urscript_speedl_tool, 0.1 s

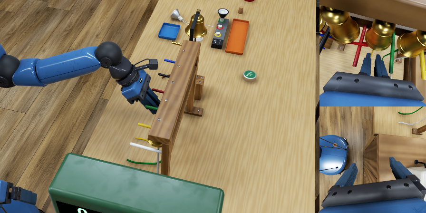R -358 940 534, 34 89 32, 94 -33 -9, 94. L 6 896 831, 60 79 -13, -22 0 -97, 15. Camera 1926, 1 73 68, 100 -2 0

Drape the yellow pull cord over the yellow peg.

speedl(in_tool([0.000, 0.000, 0.000, 0.00, 0.00, 0.00]), a=5) # right
rq_move(0) # right
speedl(in_tool([-0.088, -0.003, -0.041, -0.02, 0.12, -0.01]), a=5) # left
rq_move(214) # left
